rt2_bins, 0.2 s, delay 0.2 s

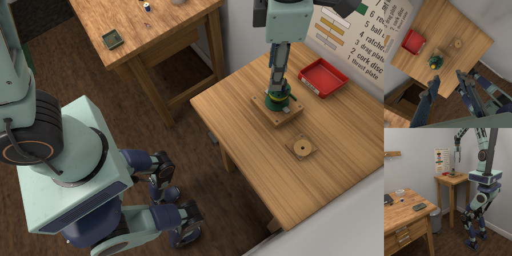R 498 -112 1054, -1 0 -100, -63 -78 0, 50. Base. Camera 243 -357 1479, 8 48 -87, 85 -50 -19

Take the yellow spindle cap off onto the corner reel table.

0 140 134 126 128 129 100 162 128 128 128
